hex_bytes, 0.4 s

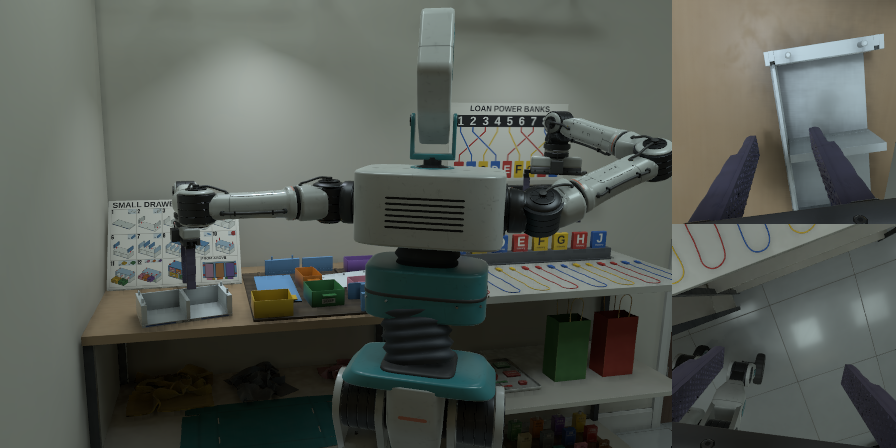R 605 278 1599, 0 100 0, 96 0 -26, 128. L -415 475 1595, 0 100 0, 42 0 -91, 56. Base. Camera 1416, 0 19 98, 100 -1 0

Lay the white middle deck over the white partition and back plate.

800800800800800800000B8A7CD70582C80381840B800800800
